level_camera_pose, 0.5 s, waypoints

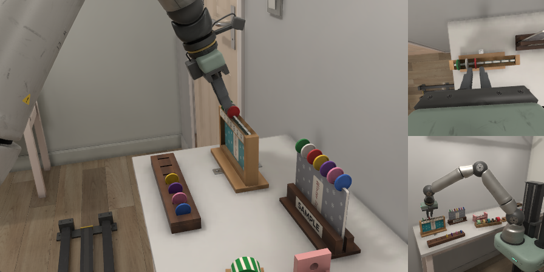R 32 310 872, 34 94 9, 25 0 -97, 16. Base. Camera 473, -2 41 91, 100 4 0
R508578468534594509525500403016 B500500500

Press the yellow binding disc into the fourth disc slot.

R490583451534594509525500403016
